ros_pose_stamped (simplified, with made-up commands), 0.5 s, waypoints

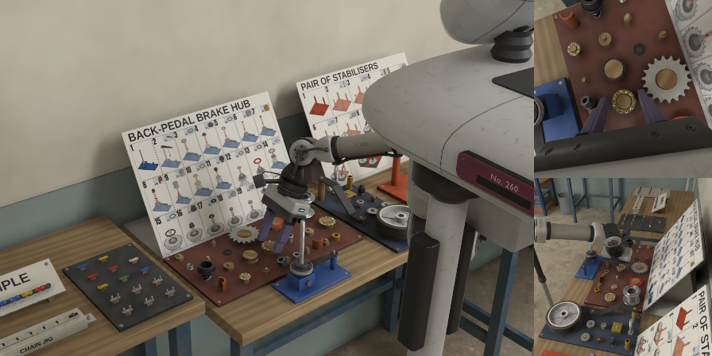R 750 -6 25, 0 42 -91, 100 0 0, 52. Camera -442 791 948, 74 -49 -47, -55 -84 1
pose: {position: {x: 0.7496, y: -0.0064, z: 0.0249}, orientation: {x: -0.690, y: -0.691, z: -0.152, w: 0.152}}
gripper: {position: 0.0521}

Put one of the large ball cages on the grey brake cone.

pose: {position: {x: 0.7498, y: -0.0065, z: 0.0277}, orientation: {x: -0.688, y: -0.693, z: -0.152, w: 0.154}}
gripper: {position: 0.0341}
